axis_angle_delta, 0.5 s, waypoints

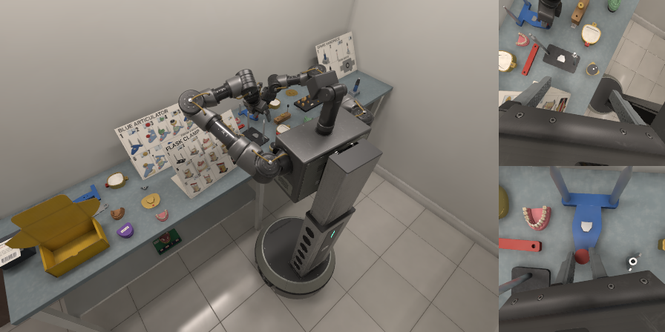R 685 -106 44, 37 18 -91, 43 -90 0, 26. L 419 53 285, 14 -38 -91, -94 -34 0, 110. Base. Camera -437 653 1102, 55 -35 -76, -53 -85 0

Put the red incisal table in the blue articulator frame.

right position: 0.0 0.0 -1.7; rotation: 0.61 -0.78 0.11 0.1; gripper: 0.0
left position: 0.0 0.0 0.0
base: 0.0 0.0 0.0
